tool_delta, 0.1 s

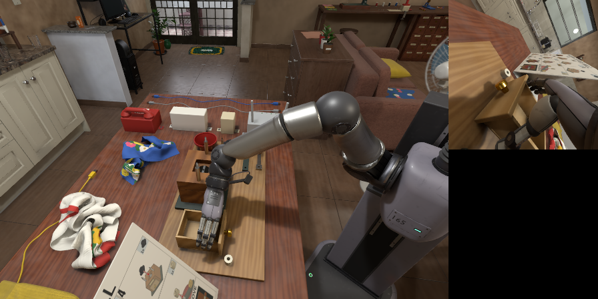R -43 587 356, -20 97 -13, -14 -16 -98, 81, tips 12 -22 96, 18 101 97, 3 102 98, -11 102 95. Base. Camera 1501, -1 65 76, 100 1 0

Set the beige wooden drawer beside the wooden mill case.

R501498506t501500500i500500500m500500500r500500500 B500500500
